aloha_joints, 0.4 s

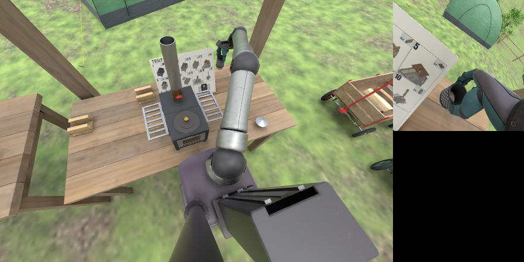R joints 31 70 6 32 18 47 -40, 764 -309 192, 1 0 -100, 100 2 1, 50, tips 16 14 124, 24 79 125, 6 79 125, -11 42 56, -22 42 51. Torso joints 597. Base. Camera 2 132 802, 41 -14 -90, -32 -95 0
[0.536, 1.222, 0.108, 0.560, 0.310, 0.813, -0.702, 0.52, 0.016, 0.014, 0.124, 0.024, 0.079, 0.125, 0.006, 0.079, 0.125, -0.011, 0.042, 0.056, -0.022, 0.042, 0.051, 0.597, 0.000, 0.000, 0.000]

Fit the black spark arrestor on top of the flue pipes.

[0.522, 1.113, 0.088, 0.425, 0.284, 1.049, -0.621, 0.37, 0.017, 0.044, 0.118, 0.023, 0.063, 0.123, 0.006, 0.065, 0.122, -0.010, 0.042, 0.056, -0.022, 0.042, 0.051, 0.597, 0.000, 0.000, 0.000]
